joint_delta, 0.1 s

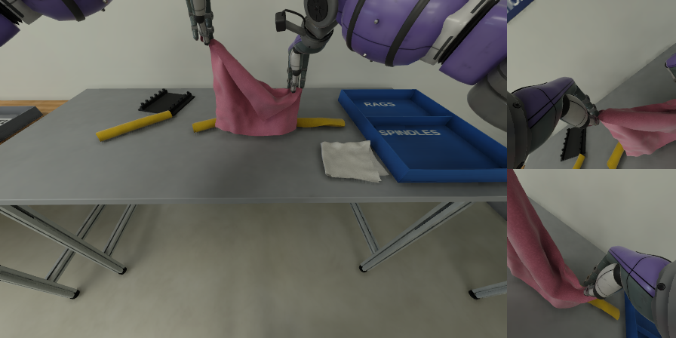R joints 132 24 -89 65 71 -68 43, 716 -111 1034, 5 0 -100, 100 3 5, 0, tips 14 35 126, 22 48 125, 4 48 126, -13 47 122. L joints 136 27 -77 70 65 -70 38, 717 111 1148, 26 -3 -96, -96 11 -26, 0, tips 16 -38 125, 22 -51 126, 4 -51 126, -13 -47 122. Torso joints 356. Base. Head 0 46. Camera 188 0 1236, 70 0 -72, 0 -100 0

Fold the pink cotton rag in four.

R500500500501500500500501t502514496i499495498m501496498r500501500 Lt501483494i498510496m500504498r500500500 B500500500 E500499
